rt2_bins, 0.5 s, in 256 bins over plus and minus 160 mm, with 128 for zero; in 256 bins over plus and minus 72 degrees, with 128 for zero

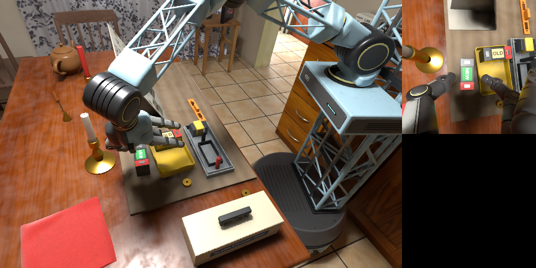R 800 229 123, -2 -44 -90, -98 -17 10, 57, tips 0 -41 176, 30 125 157, 0 39 178, -30 124 157. Camera 681 741 648, -10 -72 -68, -100 7 7

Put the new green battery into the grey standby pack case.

0 128 122 87 128 128 128 178 128 134 128 128 128 128 128 122 128 128 128 128
